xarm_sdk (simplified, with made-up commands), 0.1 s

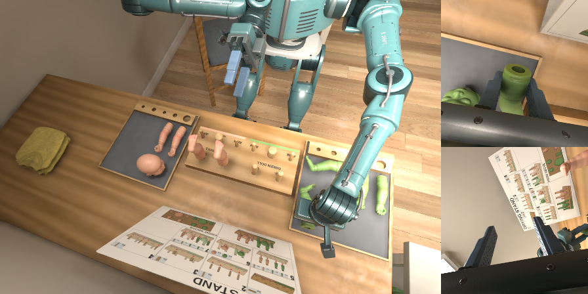R 465 -57 344, 95 0 -31, -30 20 -93, 56. L 647 211 57, 0 -1 -100, 2 -100 1, 35. Base. Camera 803 59 755, -39 -21 -90, -32 95 -8
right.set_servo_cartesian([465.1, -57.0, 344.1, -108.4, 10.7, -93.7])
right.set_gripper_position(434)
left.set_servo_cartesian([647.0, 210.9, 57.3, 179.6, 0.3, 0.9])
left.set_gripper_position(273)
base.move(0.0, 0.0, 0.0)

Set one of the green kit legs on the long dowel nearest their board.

right.set_servo_cartesian([458.2, -30.7, 328.1, -108.0, 3.3, -90.6])
left.set_servo_cartesian([633.0, 199.4, 97.2, 176.3, 3.4, 5.8])
left.set_gripper_position(10)
